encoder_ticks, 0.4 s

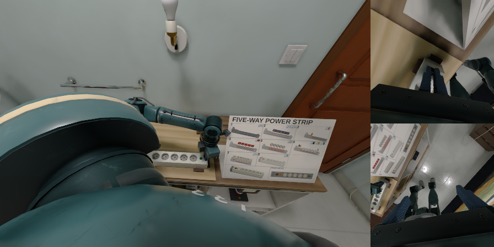R joints 134 48 -104 111 -57 98 -118, 367 -196 437, 0 0 -100, 0 -100 0, 110. L joints 43 52 -66 116 59 -88 28, 367 218 75, 0 0 -100, -50 -87 0, 7. Torso joints 450. Base. Head 47 45. Camera 85 60 601, 48 52 -70, 73 -68 0
3569,2600,863,3317,1404,3160,702,110,2541,2645,1294,3370,2724,1044,2369,7,450,0,0,2048,2585,2555

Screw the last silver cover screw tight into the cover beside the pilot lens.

3569,2599,863,3316,1404,3160,702,110,2554,2648,1277,3371,2728,1052,2235,0,450,0,0,2048,2585,2555
